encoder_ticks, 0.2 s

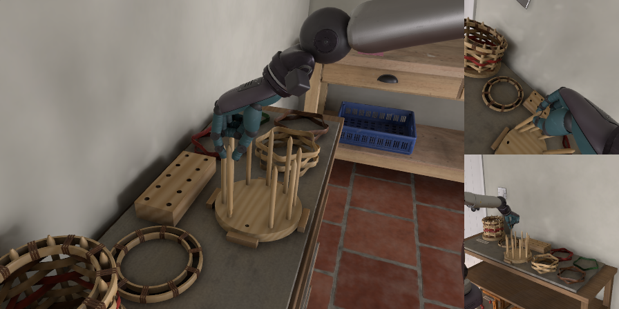R joints -35 13 -26 94 8 34 -3, 585 123 198, 7 1 -100, 99 15 7, 0, tips 21 42 124, 21 62 126, 6 35 74, -9 33 67, -20 34 60. Torso joints 581. Base. Camera 390 637 525, 31 -80 -52, -93 -36 1
1655,2192,1747,3114,2141,2431,2012,0,21,42,124,21,62,126,6,35,74,-9,33,67,-20,34,60,581,0,0,2048

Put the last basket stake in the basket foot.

1660,2150,1745,3191,2135,2397,1993,0,21,48,122,21,57,124,6,35,74,-9,33,67,-19,34,60,581,0,0,2048
